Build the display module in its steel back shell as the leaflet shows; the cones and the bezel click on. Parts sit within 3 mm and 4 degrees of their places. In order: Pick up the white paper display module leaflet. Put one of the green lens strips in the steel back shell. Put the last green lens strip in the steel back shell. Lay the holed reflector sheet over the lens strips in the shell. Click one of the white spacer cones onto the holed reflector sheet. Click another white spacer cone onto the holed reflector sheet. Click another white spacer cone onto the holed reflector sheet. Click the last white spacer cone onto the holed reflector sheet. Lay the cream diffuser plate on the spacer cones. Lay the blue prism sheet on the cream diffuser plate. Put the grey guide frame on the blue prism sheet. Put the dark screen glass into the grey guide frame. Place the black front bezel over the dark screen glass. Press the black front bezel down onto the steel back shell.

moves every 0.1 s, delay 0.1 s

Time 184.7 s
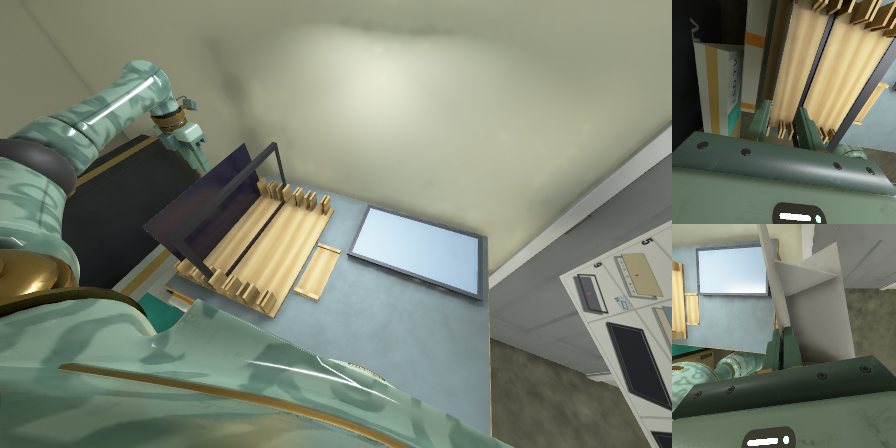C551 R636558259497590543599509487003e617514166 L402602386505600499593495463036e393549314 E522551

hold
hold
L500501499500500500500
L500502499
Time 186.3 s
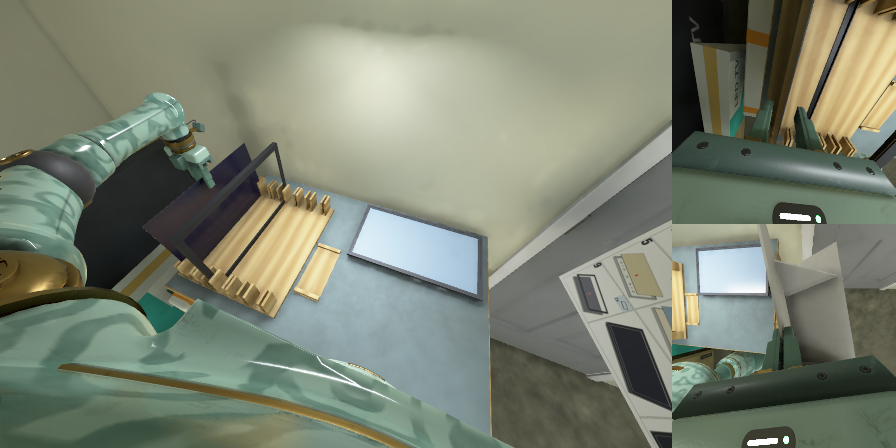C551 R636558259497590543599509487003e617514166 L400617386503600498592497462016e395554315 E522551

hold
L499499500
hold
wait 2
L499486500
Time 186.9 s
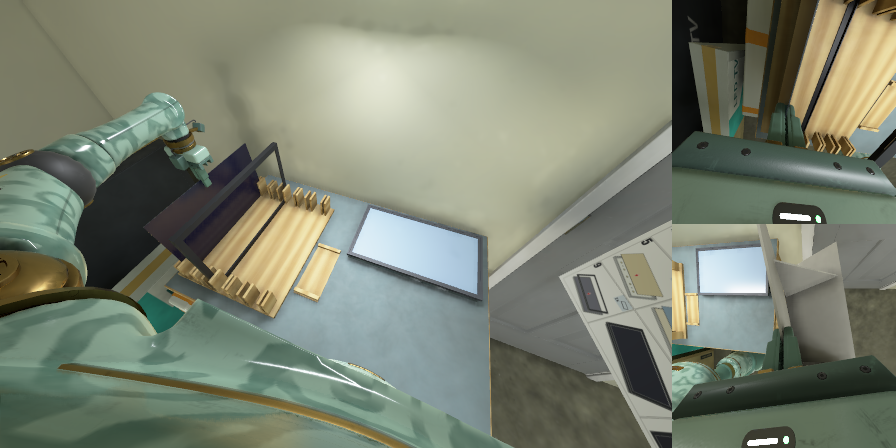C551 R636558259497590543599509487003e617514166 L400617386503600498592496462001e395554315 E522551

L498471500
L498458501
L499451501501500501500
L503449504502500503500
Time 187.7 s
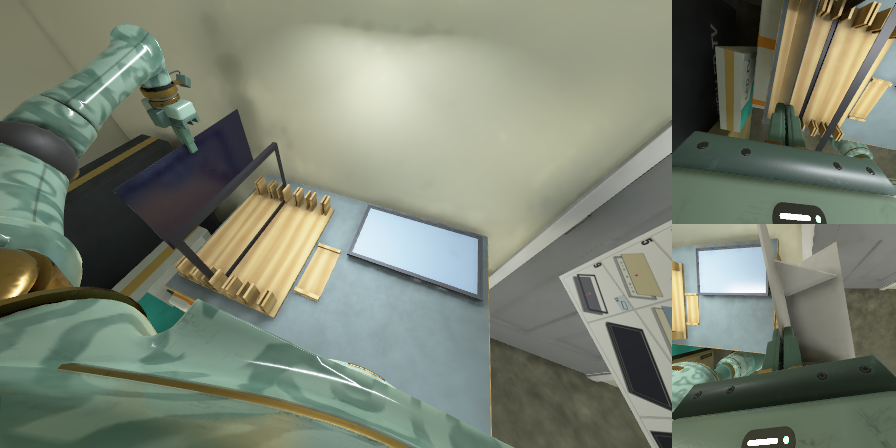C551 R636558259497590543599509487003e617514166 L403586388496600500592504462001e396544317 E522551

L515452511504501507500
L515452510504501506500
L515452509503500506500
L513452508503500506500e522471510
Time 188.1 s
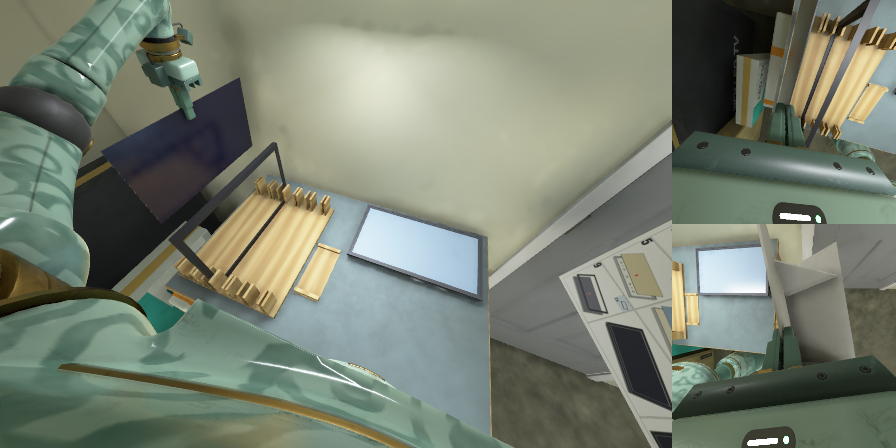C551 R636558259497590543599509487003e617514166 L410565393485599506591516462001e404535323 E522551

L511451507503500504500e521465506
L506450503502500502500e521461503
L501453500e521462500
L499470499e513477499
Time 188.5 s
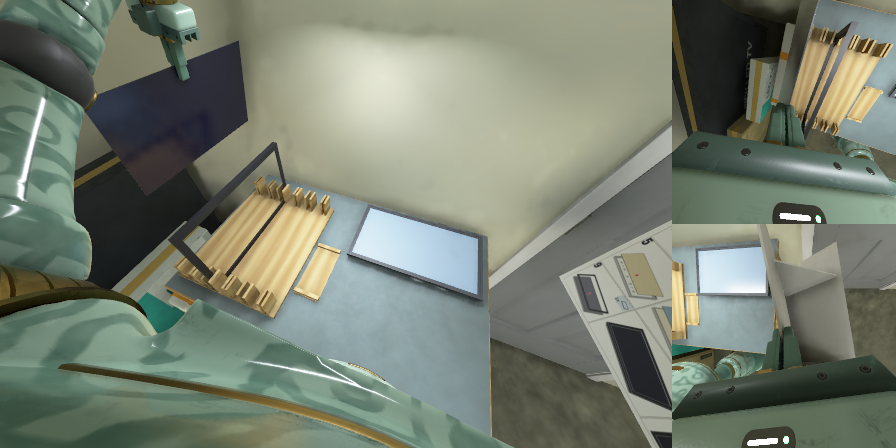C551 R636558259497590543599509487003e617514166 L414544396479597508590522463001e414520326 E522551

Le504492500
hold
L499499500
L500498500
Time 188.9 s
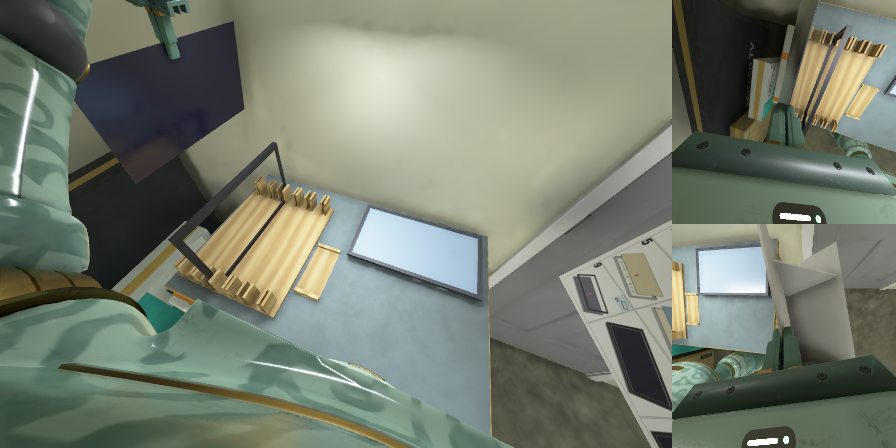C551 R636558259497590543599509487003e617514166 L414537396479597508590523463001e418514326 E522551

B500494500
B500483500
B501472501
B501464501
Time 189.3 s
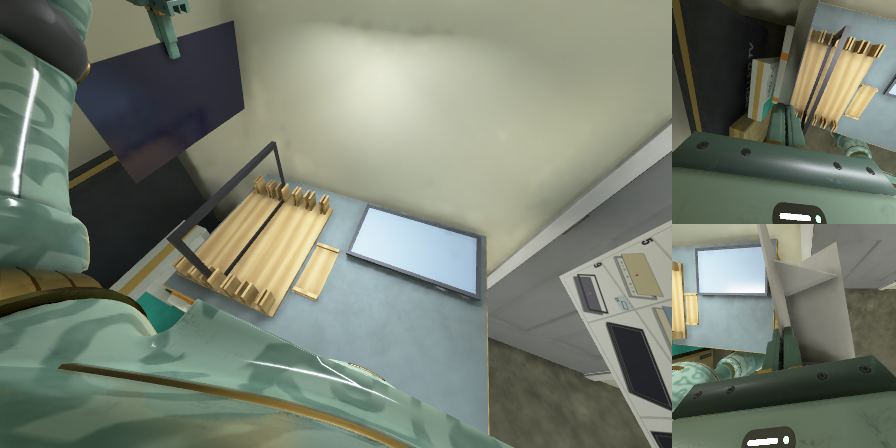C551 R636557259498590543599509487003e619514165 L414537396480598508590522463001e420514326 E522551

B501459501
B501459500
B501463501
B501470501
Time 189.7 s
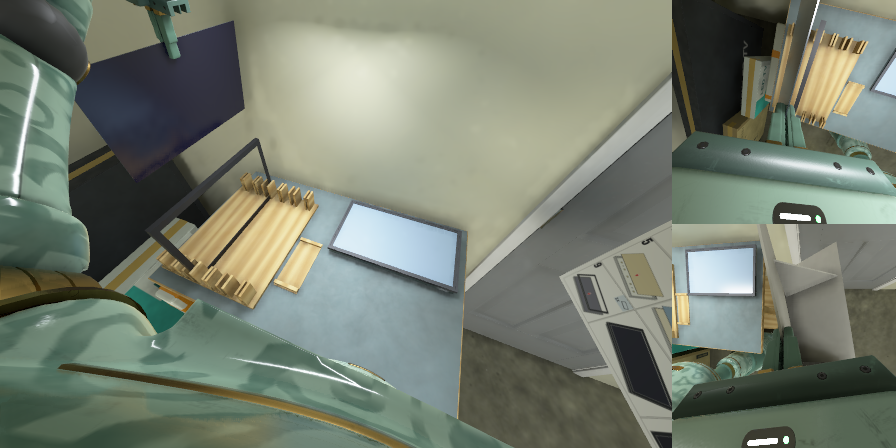C551 R636558259497590543599509487003e616514166 L414536396479597509590523463001e417514327 E522551

B501480500
B500492500
hold
hold
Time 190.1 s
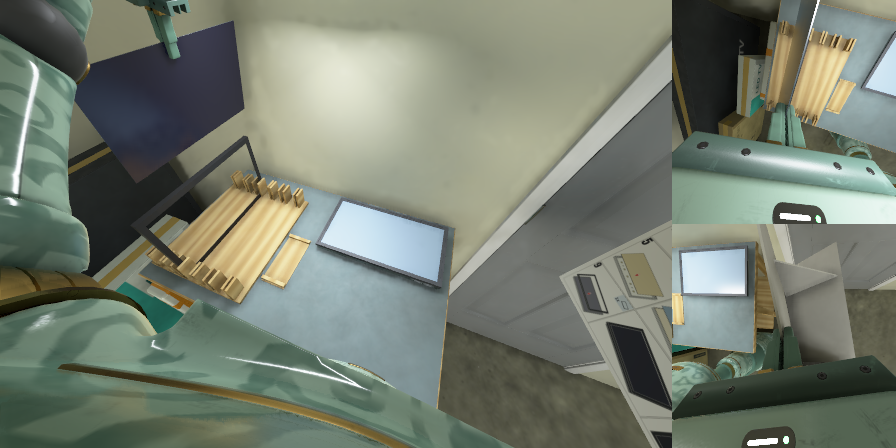C551 R636558259497590543599509487003e616514166 L414536396479597509590523463001e417514327 E522551

hold
hold
hold
hold
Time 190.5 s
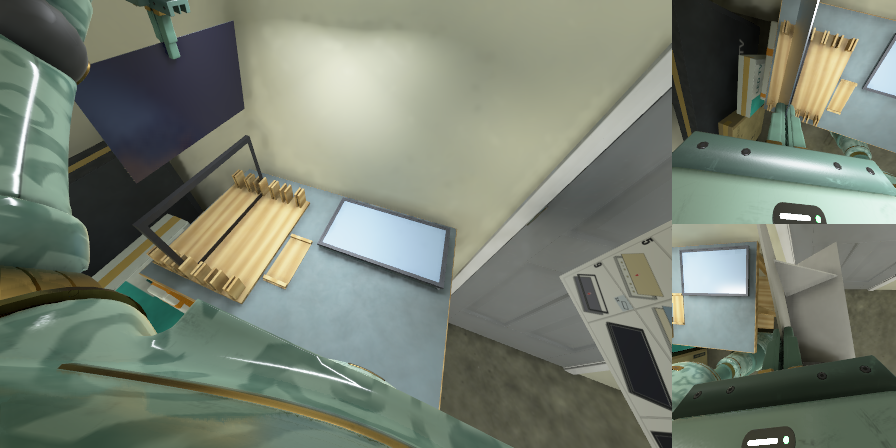C551 R636558259498590543599509487003e617514166 L414537396479597509590522463001e418514326 E522551

hold
hold
L519510492499494495500
L540522484497489490500e484506495
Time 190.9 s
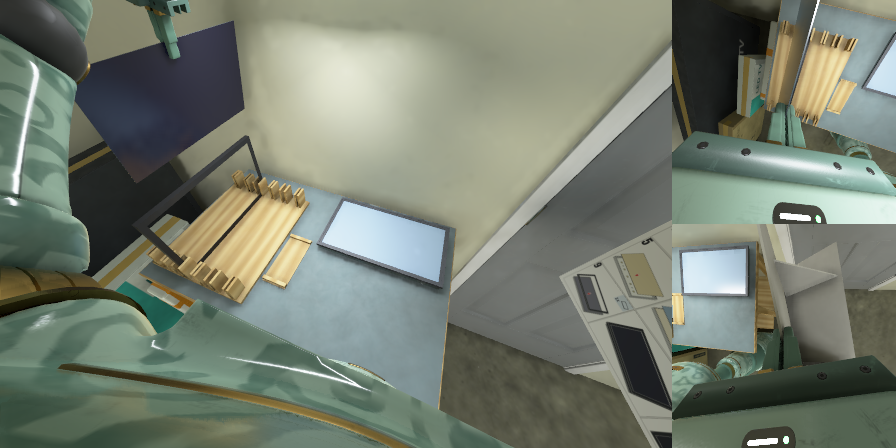C551 R636558259497590543599509487003e617514166 L414537396479597509590523463001e418514326 E522551

L546528480496487488500e482507494
L546528480497486488500e484510495
L546528480498486488500e485513496
L546528480498486488500
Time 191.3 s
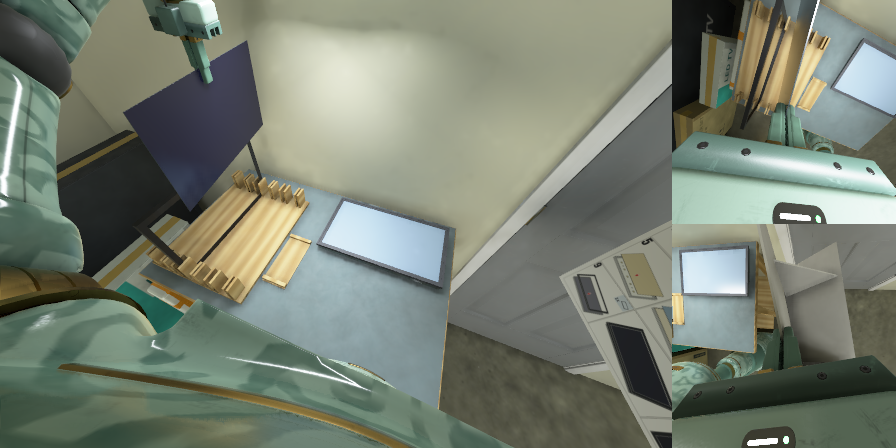C551 R636558259497590543599509487003e617514166 L432548389494600502598506480001e411518324 E522551

L546527481499486487500
L546526481499486487500
L546525481500486488500
L546526481500486488500
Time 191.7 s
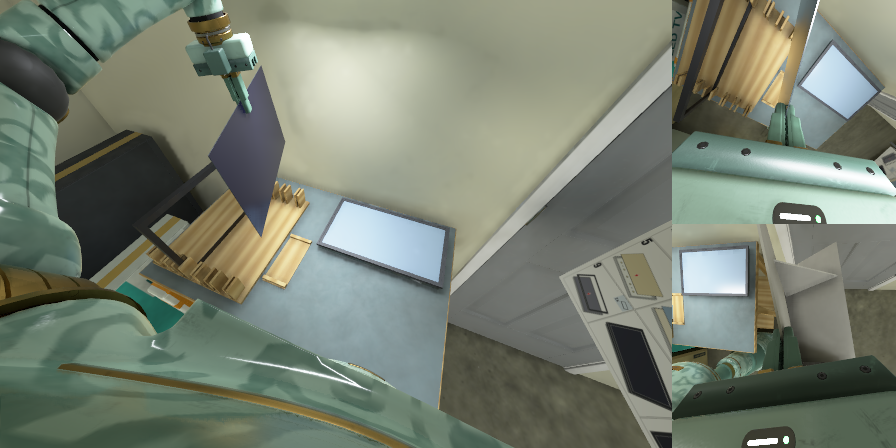C551 R636558259497590543599509487003e617514166 L452561381513599501599487502001e405525323 E522551

L545527482501486487500
L544527482502487487500
L543526483502487488500
L543526483502486488500
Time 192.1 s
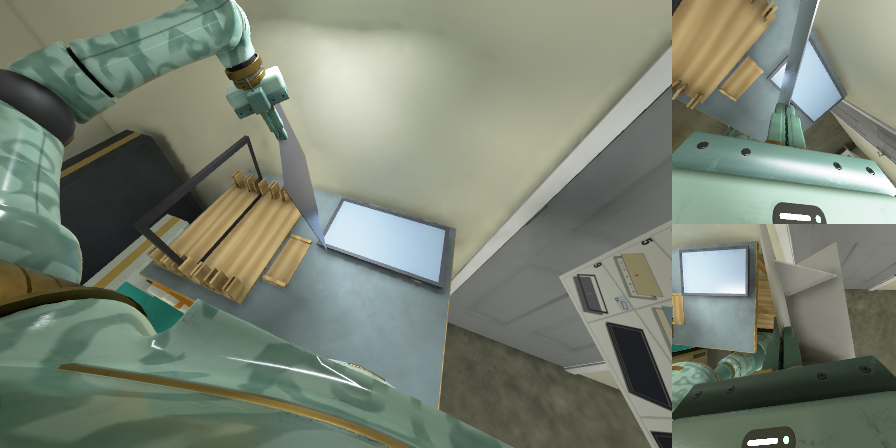C551 R636558259497590543599509487003e617514166 L472573373530595509593469522001e402532321 E522551

L542527483504486488500
L541527484505487488500
L540528484505488488500
L538528485505488488500
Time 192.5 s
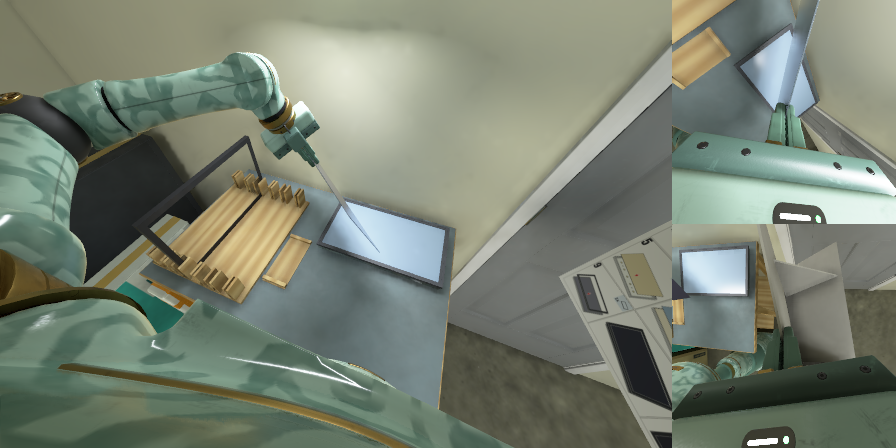C551 R636558259497590543599509487003e617514166 L490585367542588523579452538001e402539322 E522551

L537528485506488488500
L536529486506488488500
L534530486507489489500
L532530487508489489500
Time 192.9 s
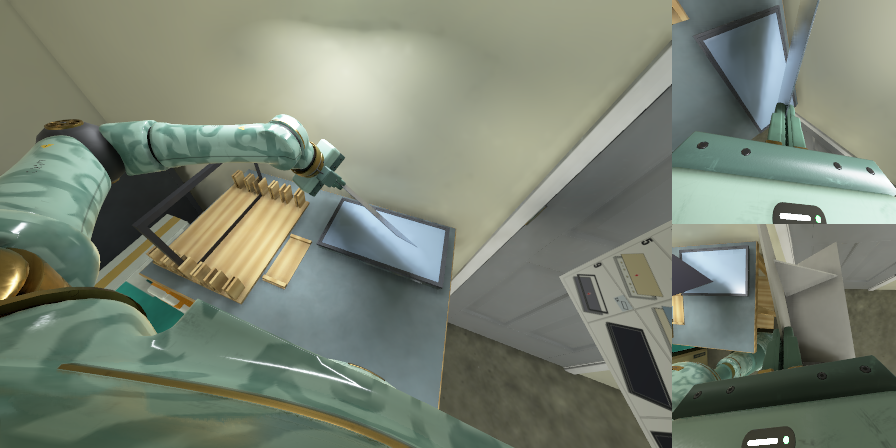C551 R636558259497590543599509487003e617514166 L506599361549577541561436547001e408550324 E522551

L531530488509489489500
L529530488510489489500e528545494
L527531489511490489500e528545489
L525532490511490490500
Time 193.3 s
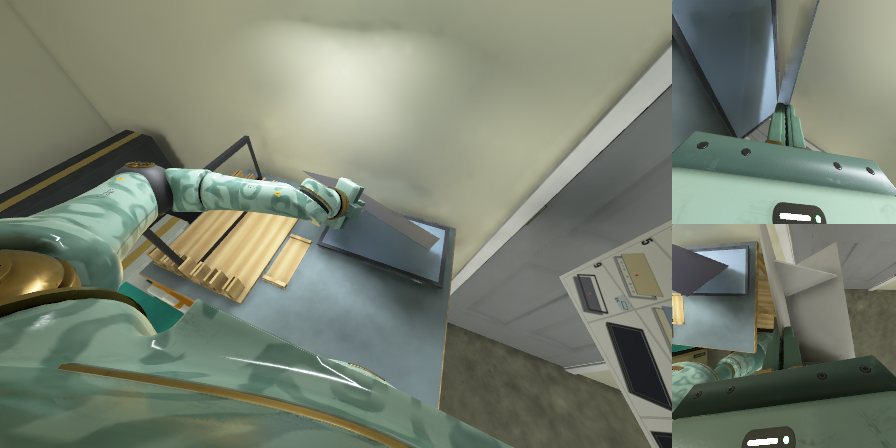C551 R636558259497590543599509487003e617514166 L519613356551562560541421546001e420568323 E522551

L522532492512490491500
L520532492513491491500
L518533492514491491500
L516535493514491492500
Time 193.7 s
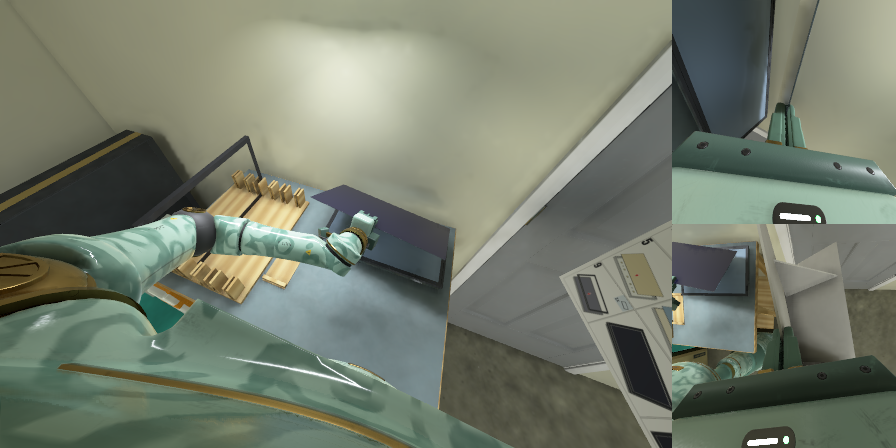C551 R636558259497590543599509487003e617514166 L529627353547542577522409536001e433588314 E522551

L514536494514492493500e537527472
L512536494514493493500e539522472
L508532495510496495500e532515477
L503527496505498498500
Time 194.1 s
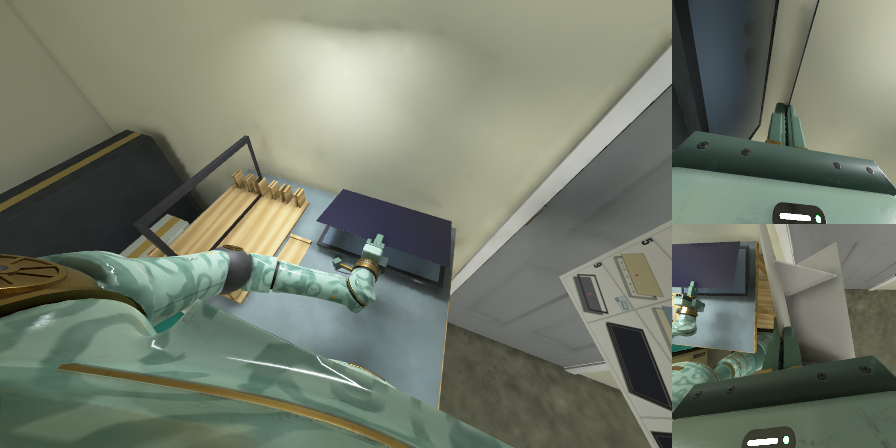C551 R636558259497590543599509487003e617514166 L535643351539519590508402518001e449601301 E522551

L500517498
L499510499
hold
hold
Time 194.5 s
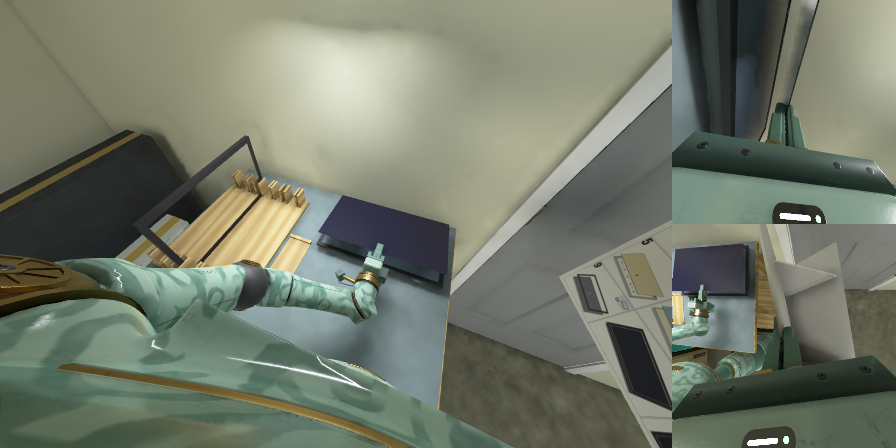C551 R636558259497590543599509487003e617514166 L536652350538515591506401514001e455603296 E522551

L500498499
hold
L500498499502500499500
hold
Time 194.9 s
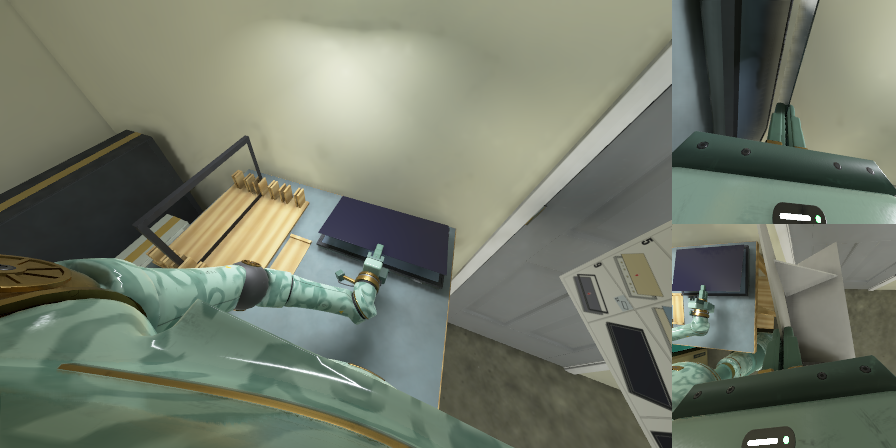C551 R636558259497590543599509487003e617514166 L536652350538516591506401515001e455603296 E522551

L500502500
L501509500
L501511500502500499500
L500508500
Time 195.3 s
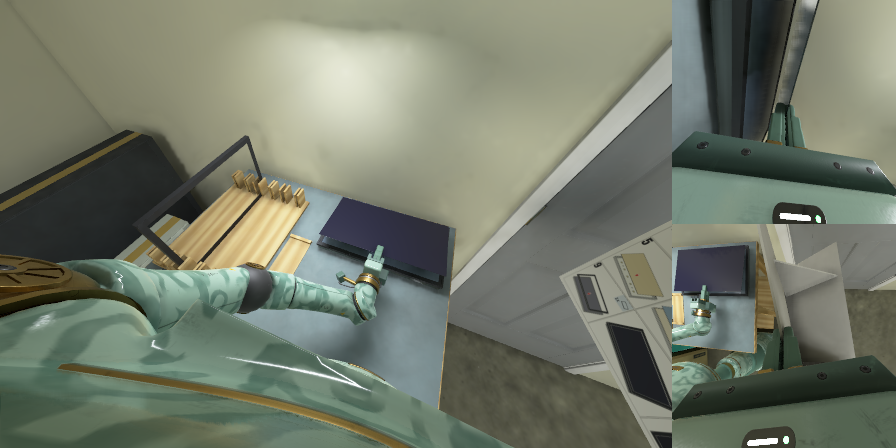C551 R636558259497590543599509487003e617514166 L537655350538515591505401514001e457604295 E522551

L499505499500500500535
L499501499
hold
hold
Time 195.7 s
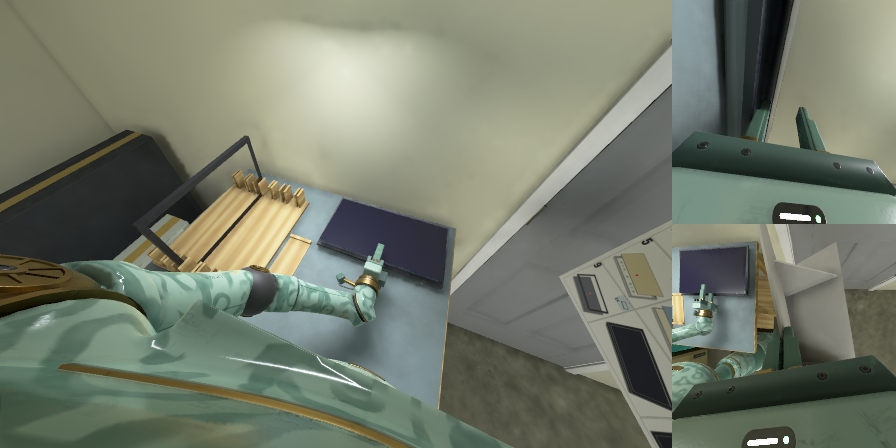C551 R636558259497590543599509487003e617514166 L537657350538515591505401514037e459604294 E522551

L499500500497500502500
L499501500490500504500
L499501500485500506500
L499500500483500507500
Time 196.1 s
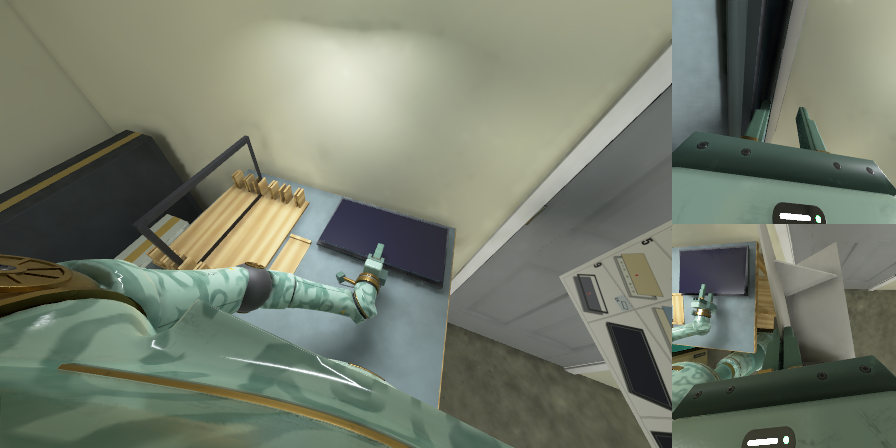C551 R636558259497590543599509487003e617514166 L537658350537525589510403523037e457604295 E522551

L499501499483500507500e491492515
L500501499484500506500
L500501499484500506500
L499501498483500507500
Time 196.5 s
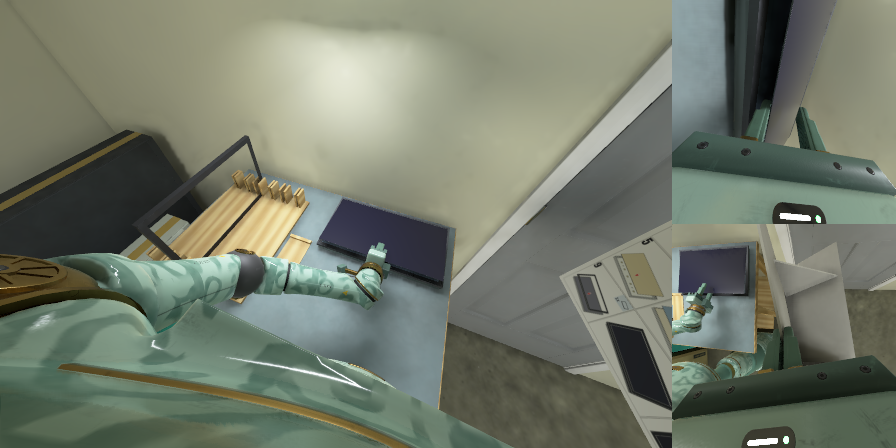C551 R636558259497590543599509487003e617514166 L537658349533550580519414547037e453600301 E522551

L499502498483500507500
L499503498484500507500
L498502498484500507500
L498503497483500506500
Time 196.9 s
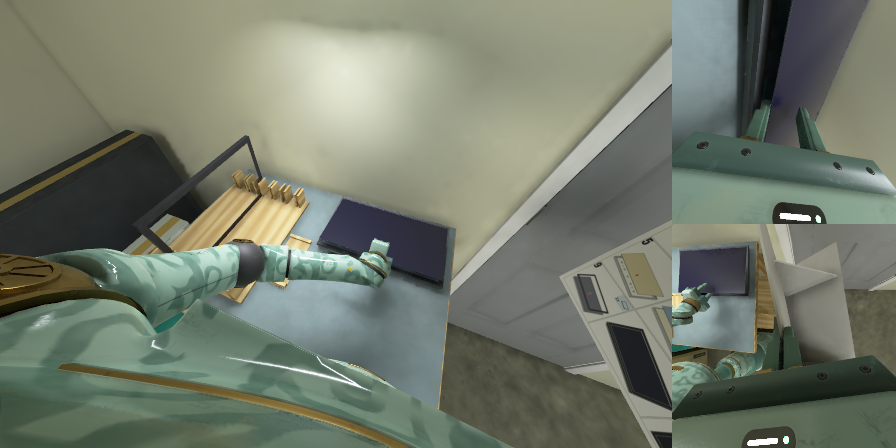C551 R636558259497590543599509487003e617514166 L536660349526572564528430566037e453597305 E522551

L498502495485500506500
L496501490488500505500
L494494484491500503500e496496504
L491485479e487499503
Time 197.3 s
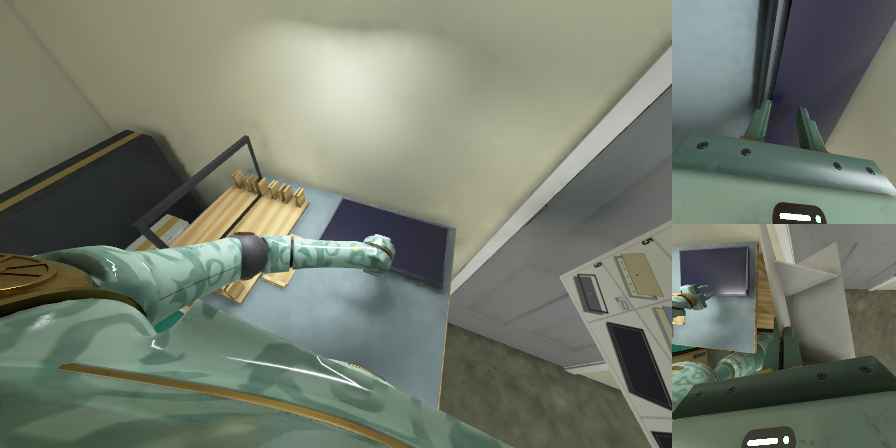C551 R636558259497590543599509487003e617514166 L535660345520585548533448579036e455595308 E522551

L489476476
L488468474
L490471481
L495487491
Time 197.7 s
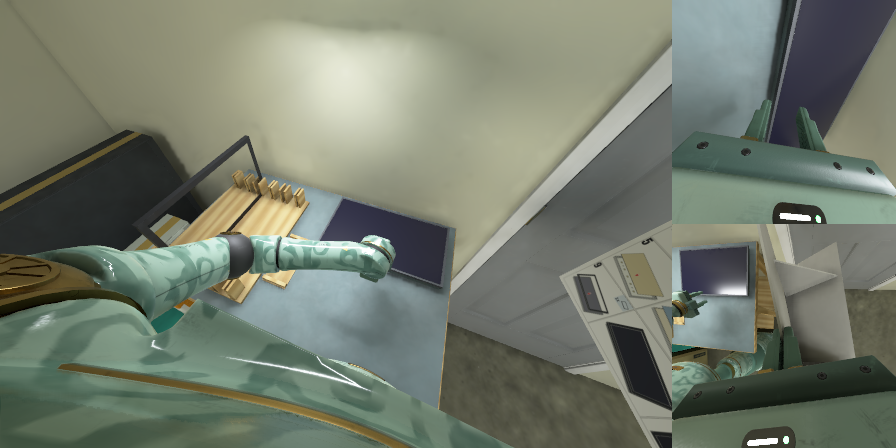C551 R636558259497590543599509487003e617514166 L531649335520587546534450580036e448595309 E522551

L499497498
hold
hold
L486482504497503506500
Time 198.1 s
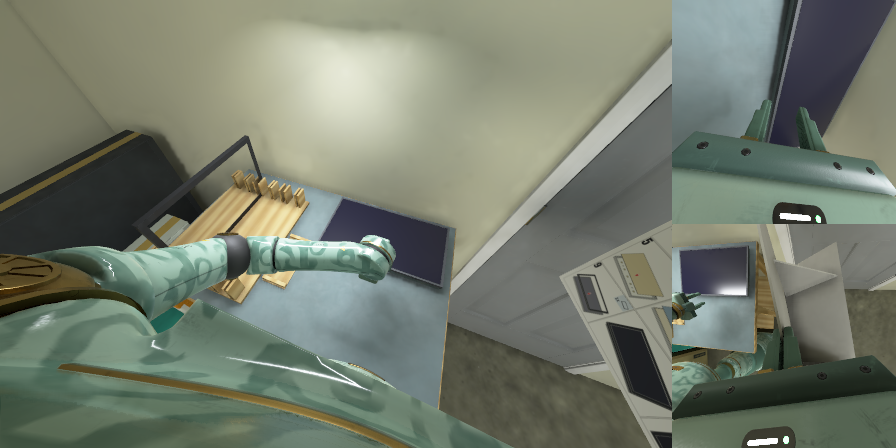C551 R636558259497590543599509487003e617514166 L530647334520587546534450580036e447595308 E522551

L472464508493507512500
L464460511492509512500
L462462512492510511500
L460464514493512509500
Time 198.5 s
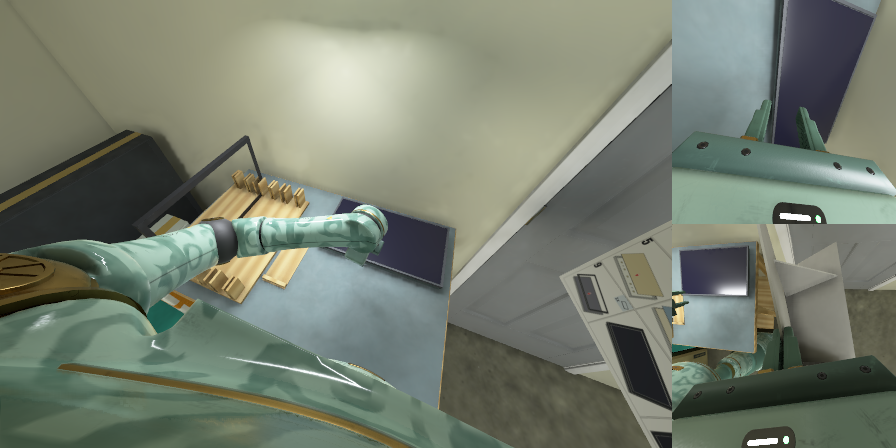C551 R636558259497590543599509487003e617514166 L518633337511593536548463579036e442590314 E522551

L459466514493513508500
L457469515494513507500
L456471516494514505500
L454473517494515504500
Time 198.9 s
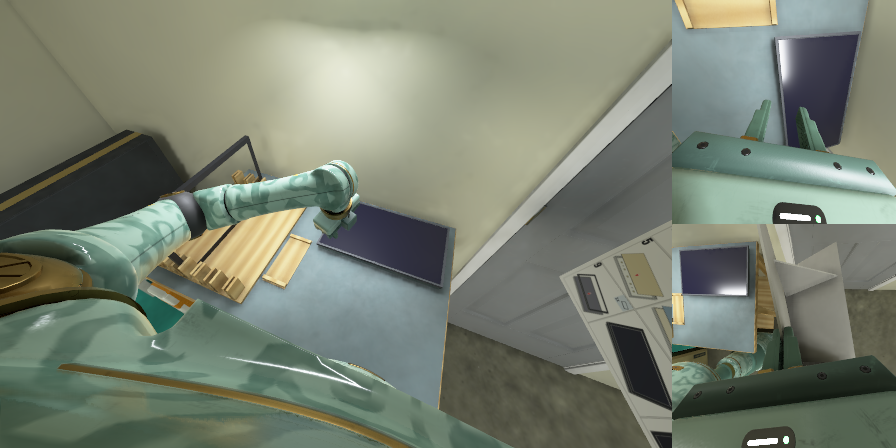C551 R636558259497590543599509487003e617514166 L501619344507596526566476571036e428579320 E522551

L454474517495516504500
L454476517495516503500
L454477517495516502510
L453479518496516502500
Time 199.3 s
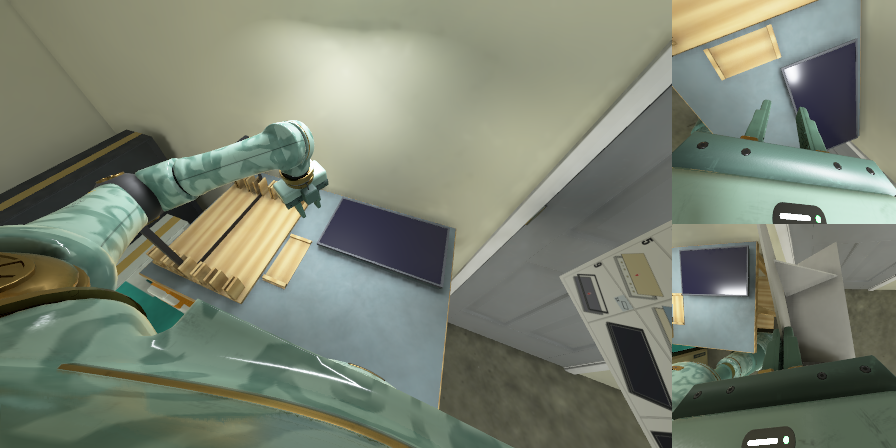C551 R636558259497590543599509487003e617514166 L481608351508598516583484554036e411568320 E522551

L452481518497516502500
L452482518497517502500
L452483518497518502500
L452485519498518501500
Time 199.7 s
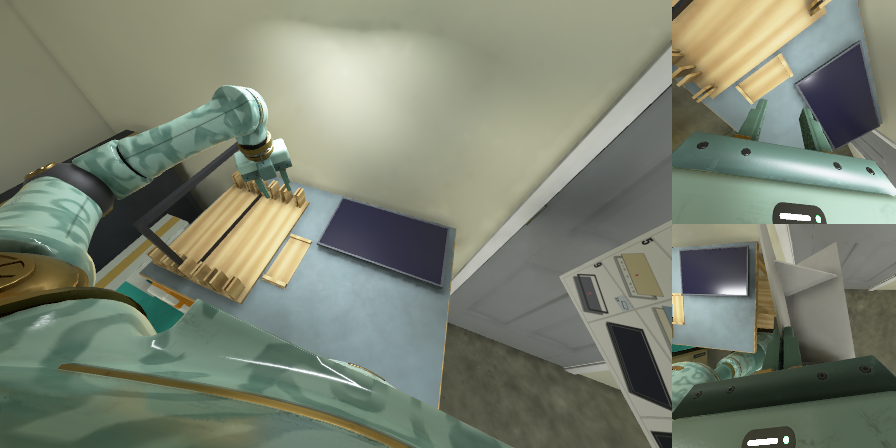C551 R636558259497590543599509487003e617514166 L461600360509599509594489532046e398560315 E522551

L451487520498517501500
L451488520498517502500e491495493
L451489520499518502500e494496495
L451492520500518503500
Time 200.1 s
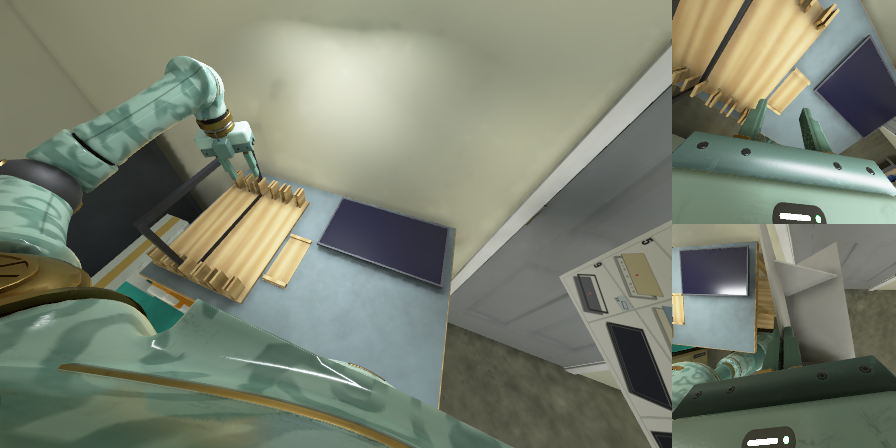C551 R636558259497590543599509487003e617514166 L440594369510599503599490507046e392555311 E522551

L449493521500518503500
L450496521500518503500
L450501521500517504500
L452508521500516506500
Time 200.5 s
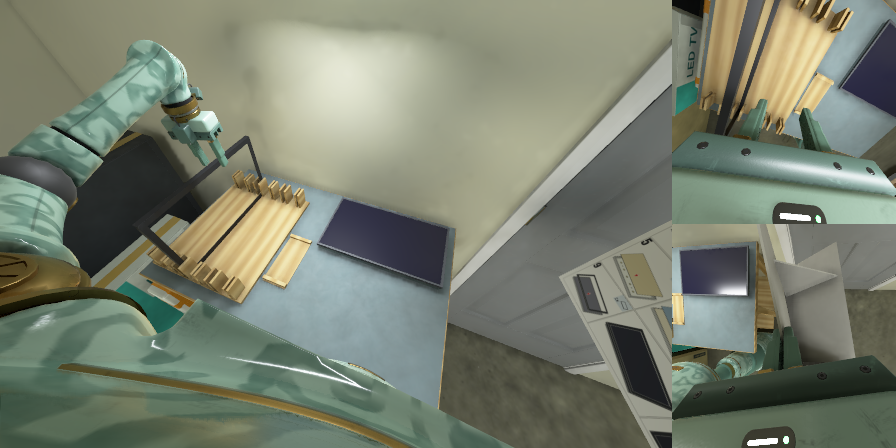C551 R636558259497590543599509487003e617514166 L418592378507600501598493480046e391553311 E522551

L457513519501515506500
L471512513501510504500
L484508507500505503500
L493504503
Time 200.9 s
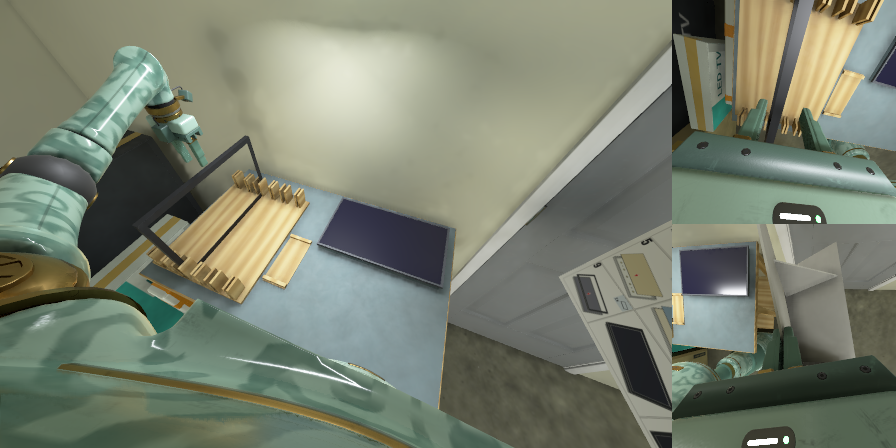C551 R636558259497590543599509487003e617514166 L402596385502600500593498462046e395555314 E522551

L498501501
hold
hold
hold
L497512500
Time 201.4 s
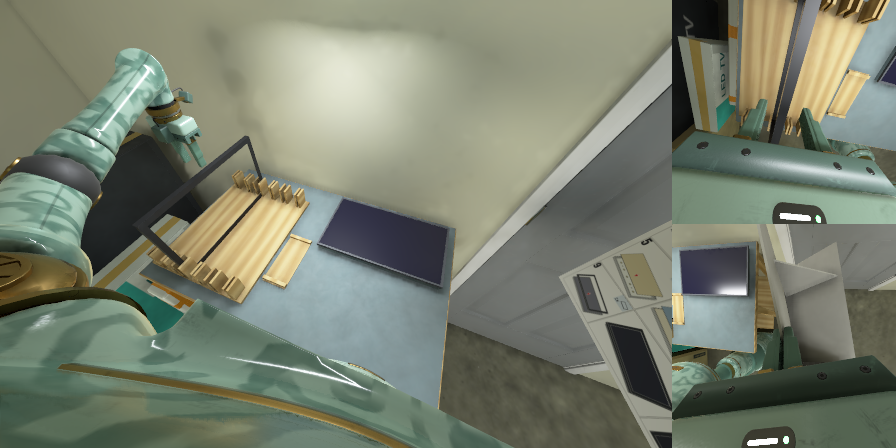C551 R636558259497590543599509487003e617514166 L401597385500600500592500462046e396556315 E522551

L496523499
L497526499
L498523500
L499518500
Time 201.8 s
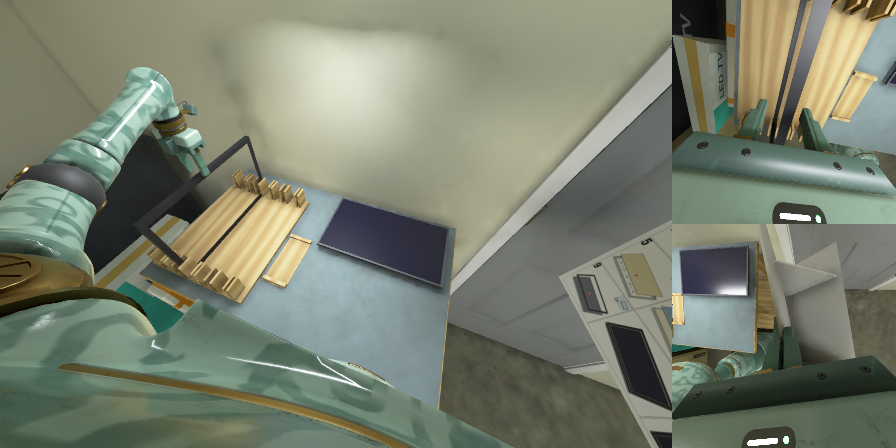C551 R636558259497590543599509487003e617514166 L400606385500600500592500462046e396559314 E522551

L500512500
L500506500
hold
hold
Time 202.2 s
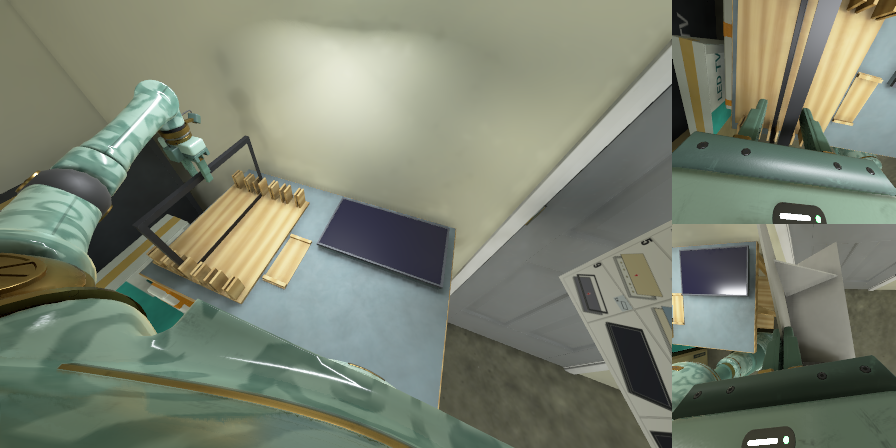C551 R636558259497590543599509487003e617514166 L400611385500600500592500462046e397561313 E522551

L499499499500501500460
L499499499500500500460
L500500500500500500462
L500500500
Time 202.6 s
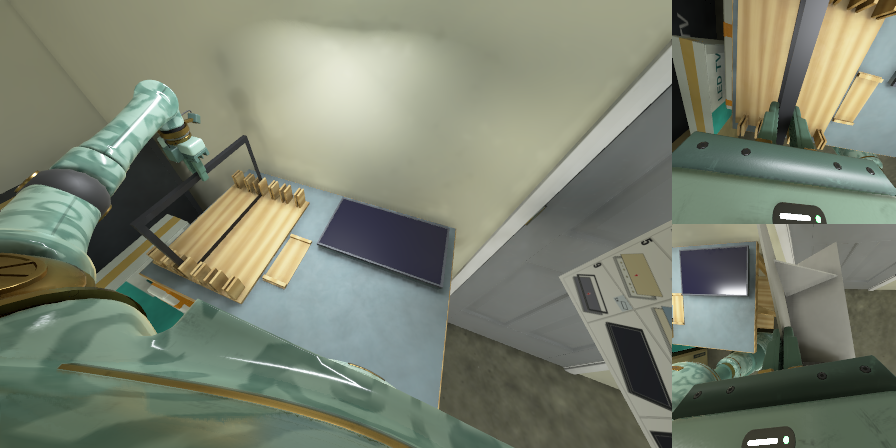C551 R636558259497590543599509487003e617514166 L400611385500600500592500461016e397561313 E522551

hold
hold
L499486500
L499471500
L500458499
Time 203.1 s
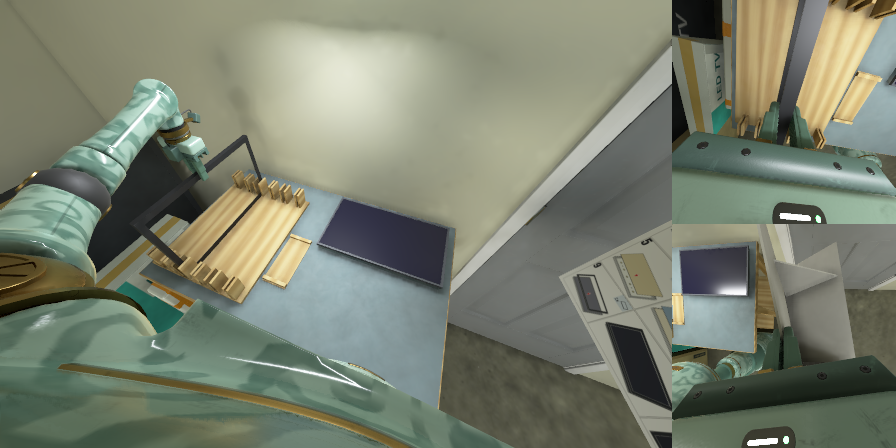C551 R636558259497590543599509487003e617514166 L400608385501600499592499461016e397560313 E522551

L503451498501499500500
L515453493499495496500
L529459488497490492500
L538467485497487489500
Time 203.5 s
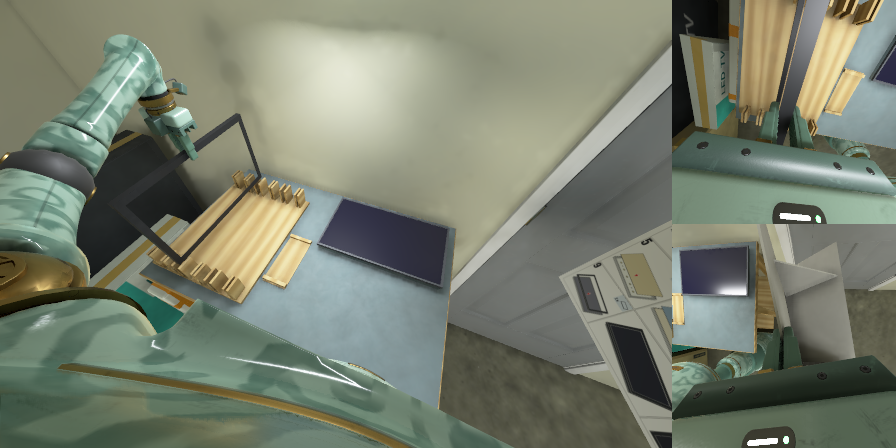C551 R636558259497590543599509487003e617514166 L403589384503600499593497464016e395553315 E522551

L543473484498487488500
L546478483498487489500
L549483483498486489500
L551487483499485489500
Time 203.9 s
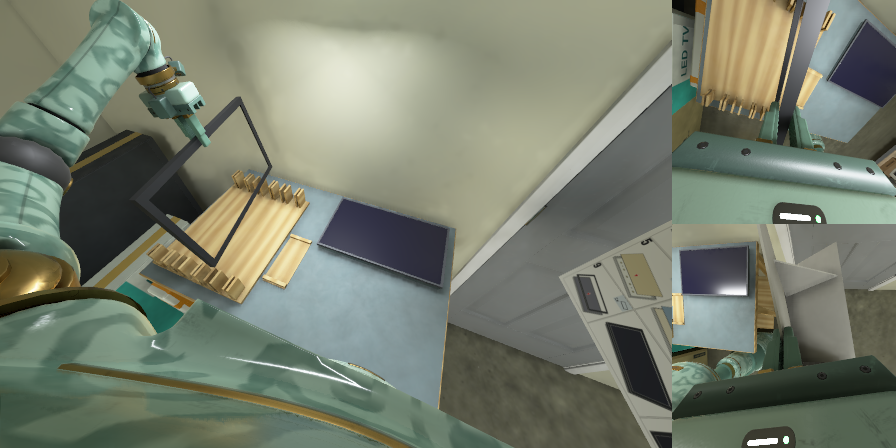C551 R636558259497590543599509487003e617514166 L420577377518598498597482484015e392547313 E522551

L552490484499485489500
L552494484499486489500
L553497485500486489500
L553500485501486489500
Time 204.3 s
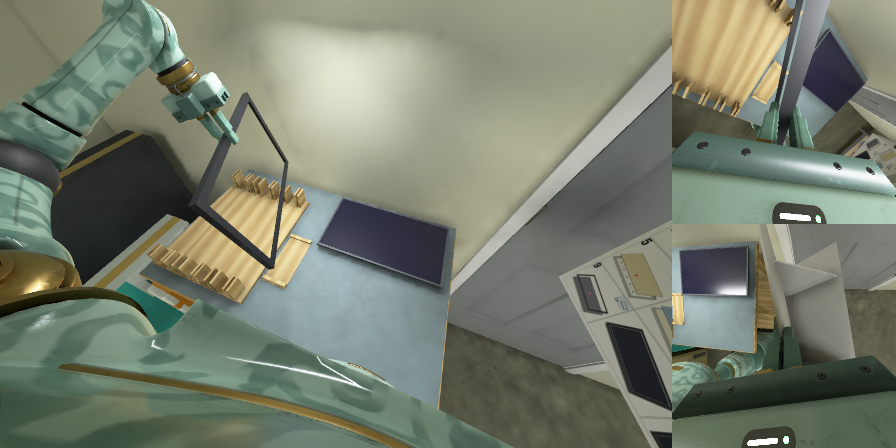C551 R636558259497590543599509487003e617514166 L442573370533594503594467506015e390548311 E522551

L553502486502486489500
L553505486502486489500
L552507487503486489500
L551509487503486489500
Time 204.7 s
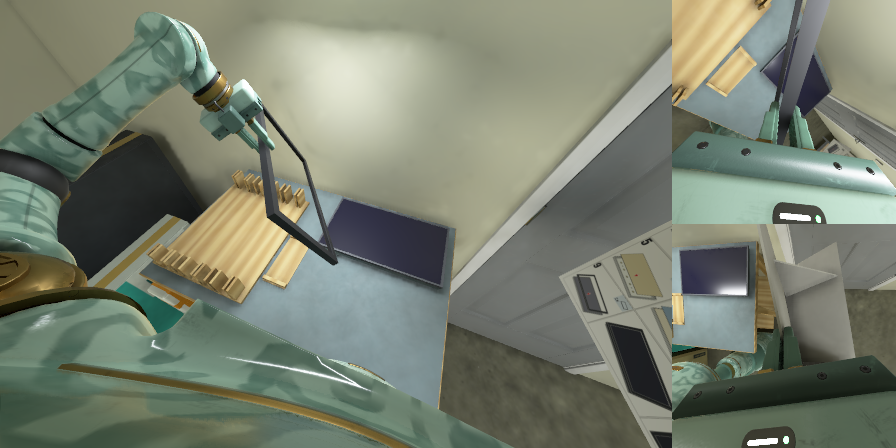C551 R636558259497590543599509487003e617514166 L465574365545588514585453525015e390551311 E522551

L550511488504486489500
L549514489505487489500
L548515489505487489500
L546515489506488489500
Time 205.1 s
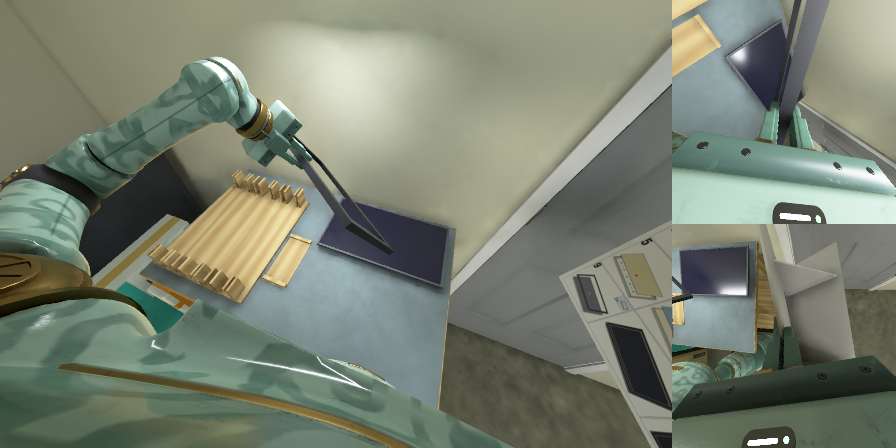C551 R636558259497590543599509487003e617514166 L486579360552580531570440539015e396559313 E522551

L544516490507488489500e528537503
L542516491507488489500e532541499
L540516492508488489500
L537517492509489489500
